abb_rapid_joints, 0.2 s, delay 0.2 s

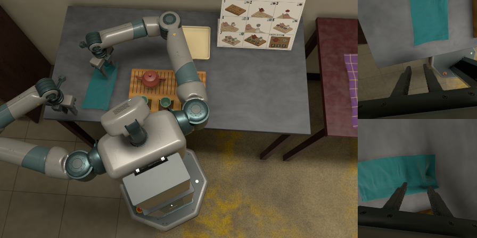R joints 90 16 -91 98 89 -89 45, 573 7 856, 0 0 -100, 60 -80 0, 60. L joints 91 56 -79 140 -81 97 -129, 405 250 921, 0 0 -100, -56 -83 0, 36. Torso joints 609. Base. Camera -271 -26 2264, 30 -12 -95, -43 -90 -2
T_ROB_R: MoveAbsJ [89.8,15.7,-90.9,98.1,89.4,-88.8,45.4], vmax, fine, tool0;
T_ROB_R: g_MoveTo 60.3;
T_ROB_L: MoveAbsJ [90.9,56.0,-79.0,139.7,-80.7,97.3,-129.5], vmax, fine, tool0;
T_ROB_L: g_MoveTo 36.3;
Set_torso [609.2];
Set_base [0.0,0.0,0.0];

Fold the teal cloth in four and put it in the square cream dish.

T_ROB_R: MoveAbsJ [90.4,12.2,-91.4,97.9,89.9,-88.5,31.4], vmax, fine, tool0;
